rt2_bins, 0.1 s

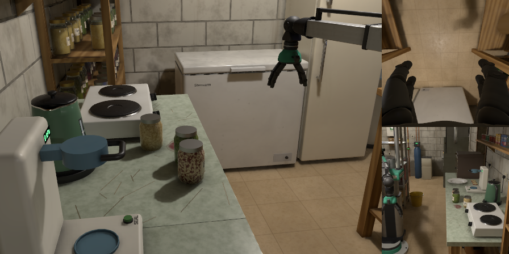R 906 324 973, 0 0 -100, 0 100 0, 126, tips 18 -74 147, 18 74 147, -18 74 147, -18 -74 147. Camera -562 962 1400, 92 -13 -38, -15 -99 0

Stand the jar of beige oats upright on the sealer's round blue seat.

0 128 128 128 128 128 128 0 128 129 128 128 127 128 128 127 128 128 129 128
